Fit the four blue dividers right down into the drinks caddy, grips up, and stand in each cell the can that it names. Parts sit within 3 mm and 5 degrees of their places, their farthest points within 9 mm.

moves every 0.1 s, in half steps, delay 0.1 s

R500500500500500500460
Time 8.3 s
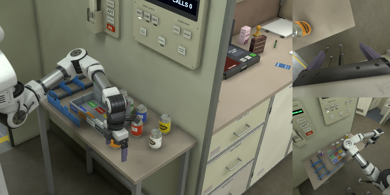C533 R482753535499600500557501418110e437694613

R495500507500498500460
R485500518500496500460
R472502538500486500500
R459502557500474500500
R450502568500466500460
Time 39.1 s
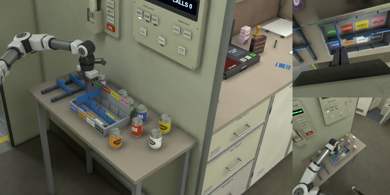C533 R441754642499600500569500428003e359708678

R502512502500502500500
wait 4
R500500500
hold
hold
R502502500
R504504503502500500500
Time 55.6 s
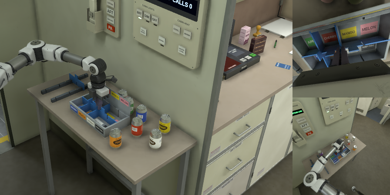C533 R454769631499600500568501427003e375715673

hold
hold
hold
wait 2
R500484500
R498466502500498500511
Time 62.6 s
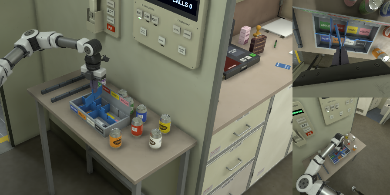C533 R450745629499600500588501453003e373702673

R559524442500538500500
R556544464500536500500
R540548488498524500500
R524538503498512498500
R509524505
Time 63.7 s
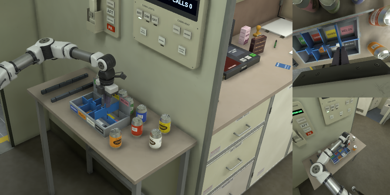C533 R465756617499600500568501427003e389707664

R500500500
R502504502502500500500
R503508505
R504508503
R500508502
R500510500
R500512500
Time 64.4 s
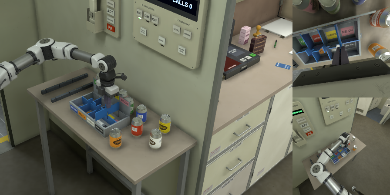C533 R466758618499600501568501427003e390708664

R500512500
R500514500
R500516502
R500518502
R500520502
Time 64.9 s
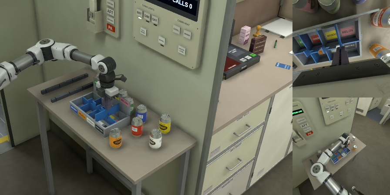C533 R466760618499600501568501427003e390709664

R500520500
R500520500
R500520500
R500520502
R500518502
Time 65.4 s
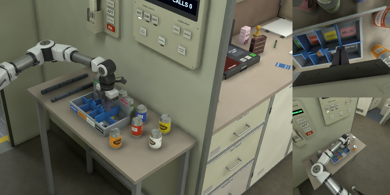C533 R466763618499600501568501427003e390711665

R500518502
R500520500
R500520500
R500520502
R500520502
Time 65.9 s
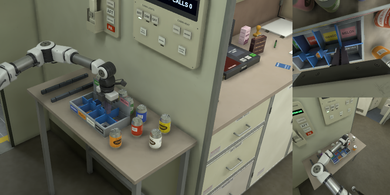C533 R466766618499600501568501427003e390712665

R500520502
R500520500
R500516500
R500512500
hold
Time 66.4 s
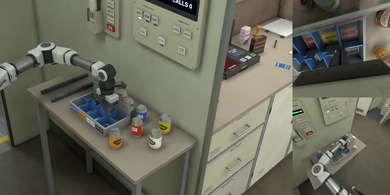C533 R466769618499600501568501427003e389713665

hold
R500506502500500500510
R500502502500500500508
hold
hold
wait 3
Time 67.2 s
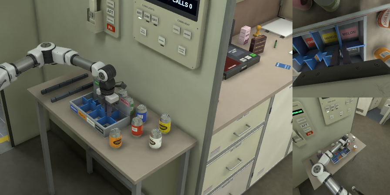C533 R466770618499600501568501427011e389714665

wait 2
R500486500
R500468500
R500442498500496500500
R500426498500492500500
R500436500500490500500
R500462500500490500500e500488498
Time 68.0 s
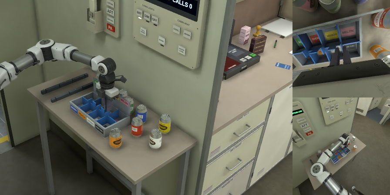C533 R466759618499600501570501429011e389708664

R500496500500492500500
R500520500
R500520502500498500500
hold
hold
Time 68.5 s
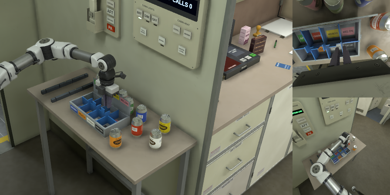C533 R466757618500600501574501433011e389708664

hold
B501498500
B504492500
B509484500
B514475500
B518468501
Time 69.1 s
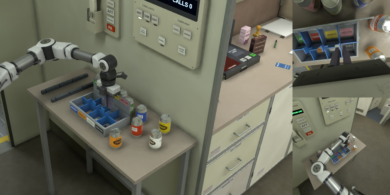C533 R469757617500600501574501433011e392708663

B521463501
B522462501
B521462500
R500500500 B519465500
B517469500
